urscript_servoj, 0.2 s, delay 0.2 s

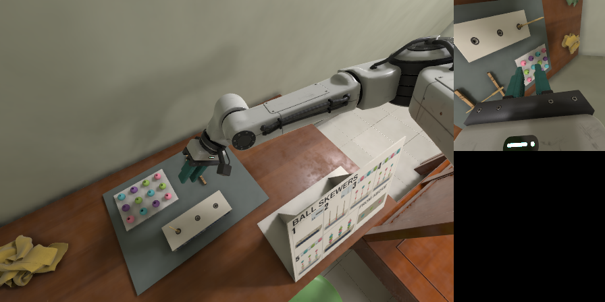R joints 54 77 -116 124 83 -39 67, 722 160 187, -5 66 -75, 4 75 66, 24. Torso joints 564. Base. Head -30 60. Camera 500 162 668, 43 -25 -87, -50 -87 0
servoj([0.9439, 1.3394, -2.0197, 2.1719, 1.4500, -0.6760, 1.1636])
rq_move(189)
set_torso([0.564])
set_base([0.000, 0.000, 0.0000])
set_head([-0.5252, 1.0470])

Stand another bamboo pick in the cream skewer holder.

servoj([0.9623, 1.3021, -1.9864, 2.0347, 1.6179, -0.7105, 1.3984])
